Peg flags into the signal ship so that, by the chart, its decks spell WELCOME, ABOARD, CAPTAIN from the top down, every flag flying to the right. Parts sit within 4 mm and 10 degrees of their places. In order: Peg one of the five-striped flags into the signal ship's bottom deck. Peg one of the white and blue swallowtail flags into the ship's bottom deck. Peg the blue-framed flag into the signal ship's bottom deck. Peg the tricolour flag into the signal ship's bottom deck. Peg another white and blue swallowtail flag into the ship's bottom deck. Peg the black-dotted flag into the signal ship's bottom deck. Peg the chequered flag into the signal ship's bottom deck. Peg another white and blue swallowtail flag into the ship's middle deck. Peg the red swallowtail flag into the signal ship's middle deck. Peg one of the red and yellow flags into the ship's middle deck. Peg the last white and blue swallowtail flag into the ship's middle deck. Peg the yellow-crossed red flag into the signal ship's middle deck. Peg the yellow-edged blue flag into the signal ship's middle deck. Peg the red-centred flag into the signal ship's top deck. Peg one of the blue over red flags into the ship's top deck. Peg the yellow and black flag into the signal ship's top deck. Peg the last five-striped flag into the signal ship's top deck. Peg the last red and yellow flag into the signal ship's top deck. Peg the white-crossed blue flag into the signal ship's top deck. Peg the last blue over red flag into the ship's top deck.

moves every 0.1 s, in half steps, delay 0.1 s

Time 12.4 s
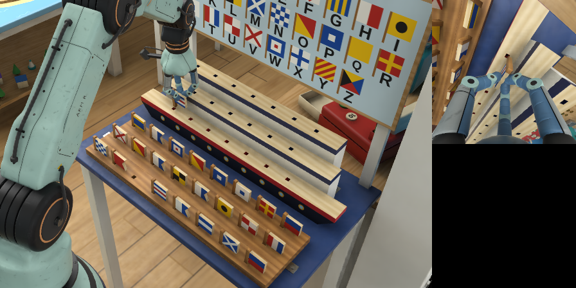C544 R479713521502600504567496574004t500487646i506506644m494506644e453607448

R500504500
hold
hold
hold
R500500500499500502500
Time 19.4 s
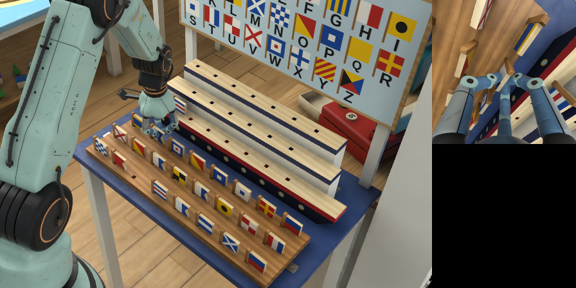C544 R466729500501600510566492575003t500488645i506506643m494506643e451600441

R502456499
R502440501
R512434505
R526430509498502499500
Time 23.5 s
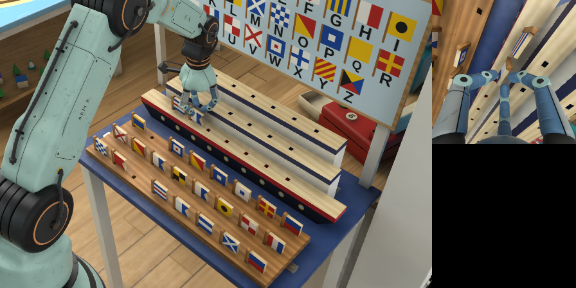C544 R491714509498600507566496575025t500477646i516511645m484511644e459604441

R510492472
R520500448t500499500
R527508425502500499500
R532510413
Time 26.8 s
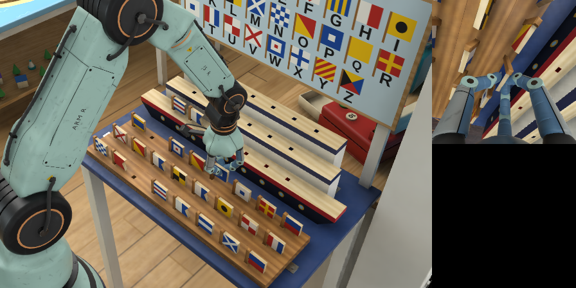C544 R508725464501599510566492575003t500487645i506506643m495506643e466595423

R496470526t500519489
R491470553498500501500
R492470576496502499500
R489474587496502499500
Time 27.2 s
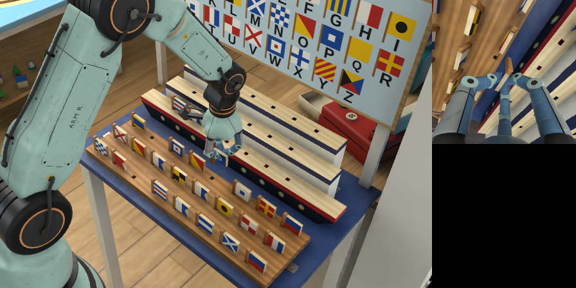C544 R507717475502600508566493575003t500487645i506506643m495506643e462594425

R488480590496502501500
R489486587
R487490581498500499500
R491496559498500499500
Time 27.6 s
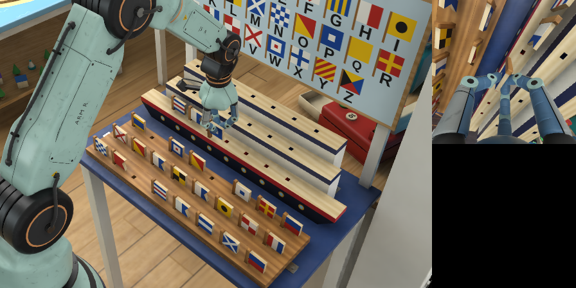C544 R505713492501600506567495574003t500487645i506506643m495506643e462598432

R495500537
R499500517
hold
R500502500
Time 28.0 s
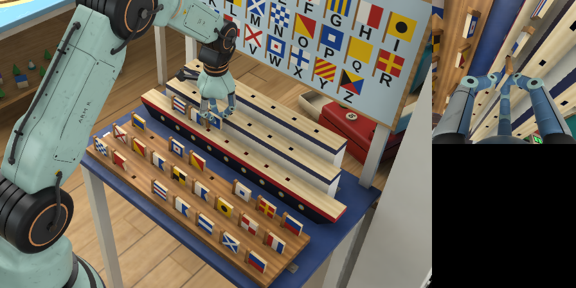C544 R504713499502600505567495574003t500487645i506506643m495506643e462602437

R500504500
hold
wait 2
R500502500
R500506500498502499500
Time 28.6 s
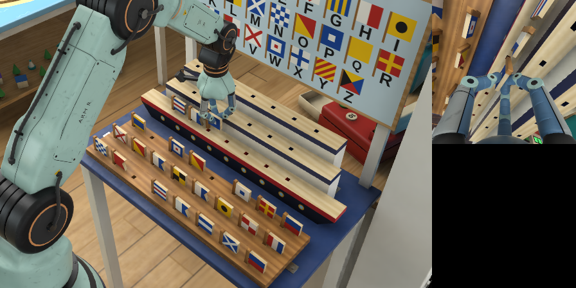C544 R503714499502600505567495574003t500487645i506506643m495506643e462602437

R500510500498504499500
R500512500
R500512500
R501510502
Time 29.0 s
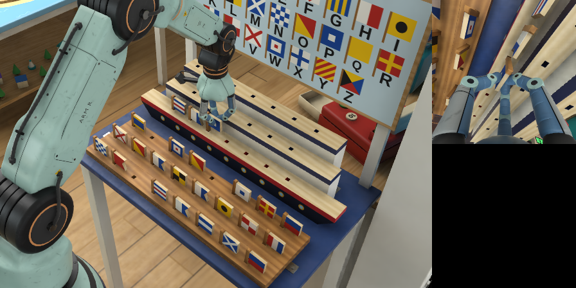C544 R504716499502600504568496573003t500487645i506506643m495506643e463603438

R501510502
R501512502
R501512502
R500510500
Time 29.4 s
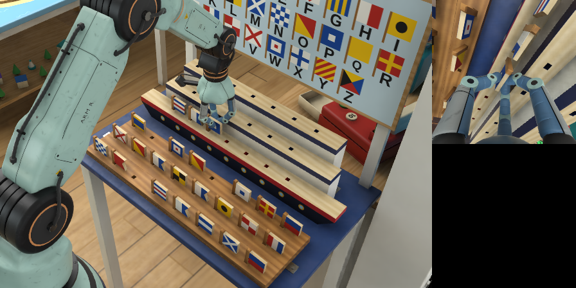C544 R504718499502600504568495573003t500487645i506506643m495506643e464604439

R500510500
hold
hold
Rt500517490i484489488m515489488
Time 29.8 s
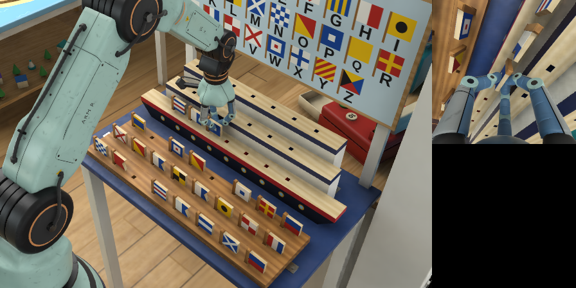C544 R504720499502600504568495573003t500487645i505506643m495506643e464605439

R498504501t500508496i493495495m507495495
R498502499t500499500i501500500m499500500
R498496499t500497500i502501500m498501500
R498484501t500496500i504502500m497502500
R500472500t500490500i511505501m489505501
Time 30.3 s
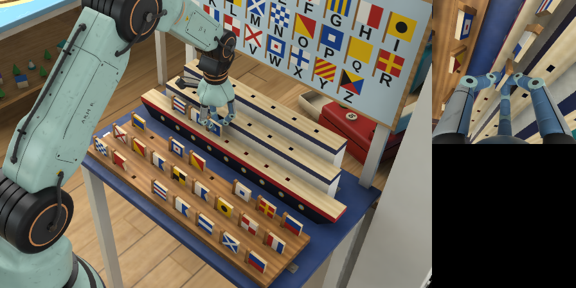C544 R504719499502600504568495573007t500485646i507507643m493507643e464605439

R499468498t500491501i514505503m486505503
R501472498i511504503m489504503
R505480490
R511492474t500499500
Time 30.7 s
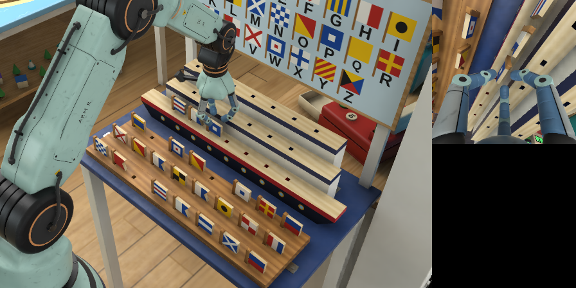C544 R504713499503600504568495573031t500476646i519512646m481512646e462602437

R522498447
R532502425502500499500m499500500
R537506415
R538508411502498501500
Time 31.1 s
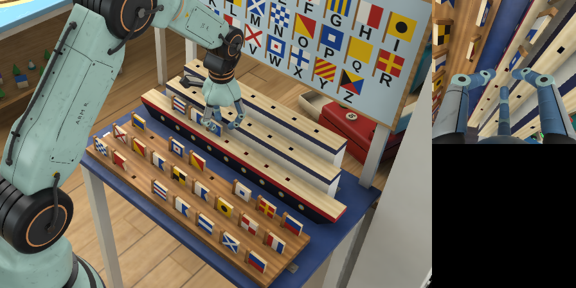C544 R508712488503600505568495573034t500475646i521513646m479513646e463598431

R540508410i501500500
R540508410
R537510409500500500500
R537510409
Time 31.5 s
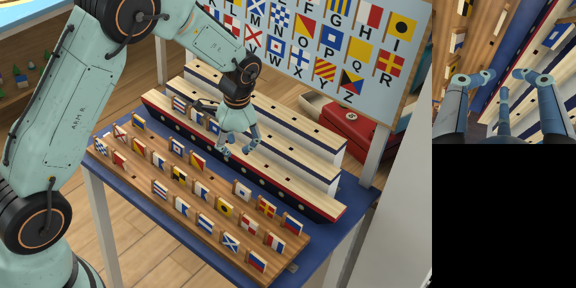C544 R518714466502600507567494574034t500475646i522513646m478513646e466594421

R540510410500498500500
R538510413502498499500
R538510411
R538510411500500500500
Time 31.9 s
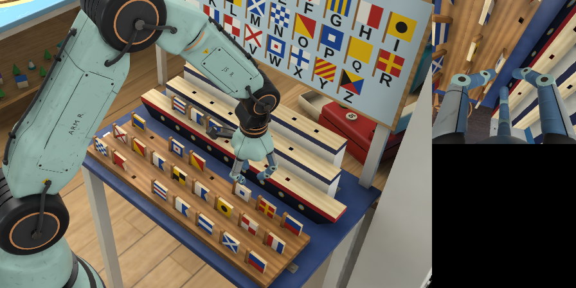C544 R526717446502600508567492574034t500475646i522513646m478513646e470593414

R538512411501500502500
R538512411501498502500
R538510413502498499500
R534510420
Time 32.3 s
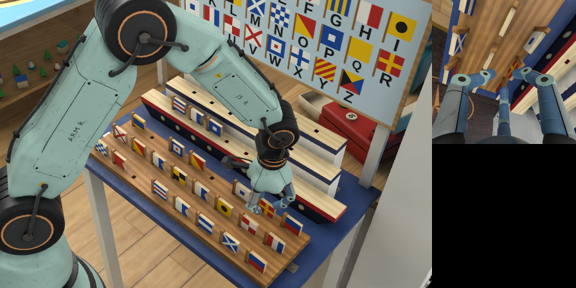C544 R533719429501600509566492575034t500475646i522513646m478513646e474594409

R526510440
R516510464
R508508485
R501508496
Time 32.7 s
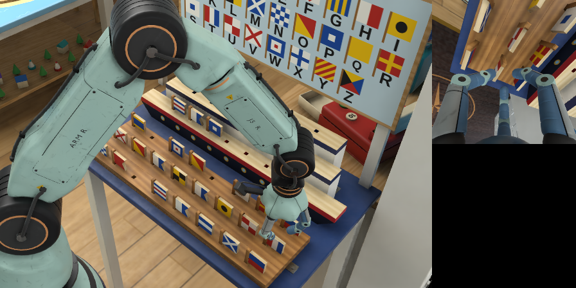C544 R539721416501599510566491575034t500475646i522513646m478513646e479596403

R498508501500500500500
R500508500
hold
hold
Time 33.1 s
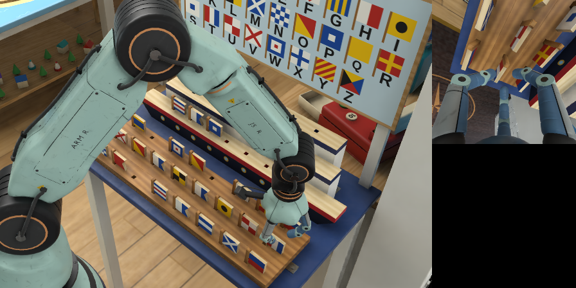C544 R539723415501599510566492575034t500475646i522513646m478513646e480597403

hold
R500514500t500511500i490494500m509494500
R500526500
R501526502t500511500i490494500m510494500
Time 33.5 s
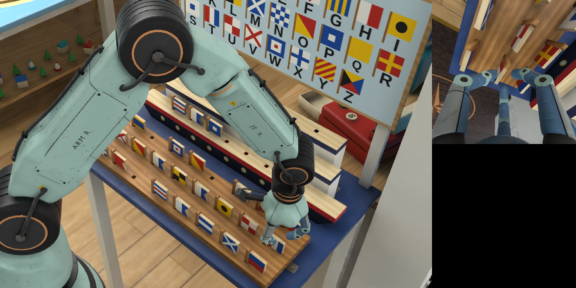C544 R539726415501599510566491575020t500483647i516509647m484509647e482598404

R502522501t500503499i496498498m504498498
R502514499t500509495i488493493m512493493
R500510500t500517491i481489487m519489487
Rt500520489i479487485m521487485
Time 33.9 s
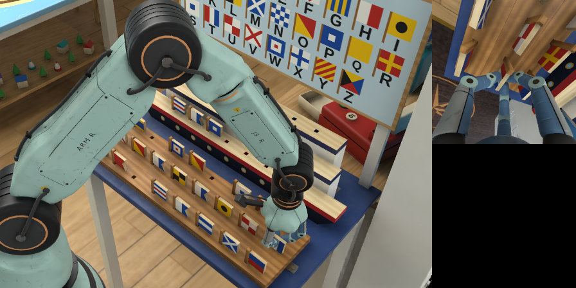C544 R540729415501599510566492575007t500486646i508506644m492506644e483600404

Ri482487486
Rt500519489
hold
R502492499
R502476499
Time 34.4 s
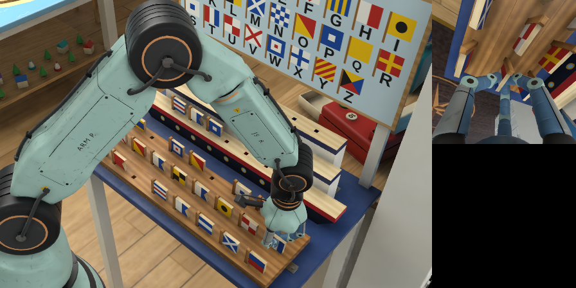C544 R539729415501599510566492575003t500487645i506506643m494506643e484600404

R502454499
R501438502
R496432514
R490434530498500501500
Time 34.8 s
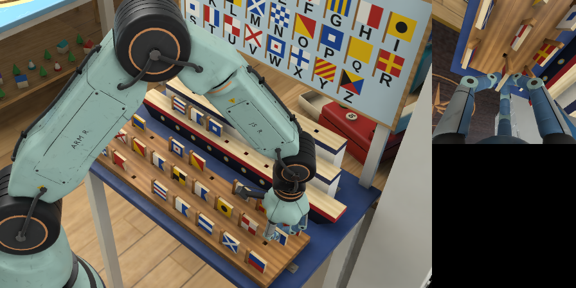C544 R540718416502599510566491575003t500487645i505506643m495506643e476594403

R480448558
R473462583498500501500
R469478597498502499500
R468490602
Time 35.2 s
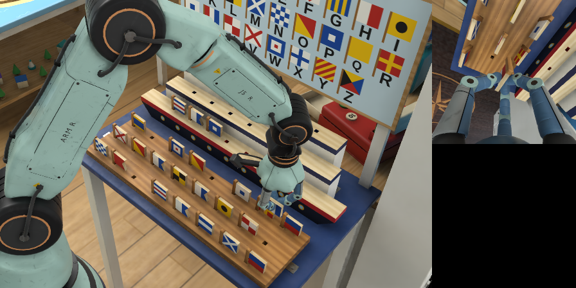C544 R536708427502600509566492575003t500487645i505506643m495506643e470591406

R467498604
R466504602498500501500
R466506602
R468508602
